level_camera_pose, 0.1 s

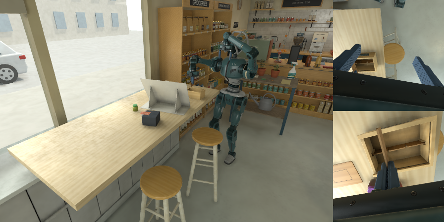R 254 575 1859, 1 100 -1, 84 -1 -54, 2. L 574 346 1934, 0 100 0, 65 0 -76, 110. Base. Camera 1739, -1 43 90, 100 1 0
R563644715501600499584499446002 L644587733500600500565500424110 B500500500

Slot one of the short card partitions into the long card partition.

R562647712500600499584499446000
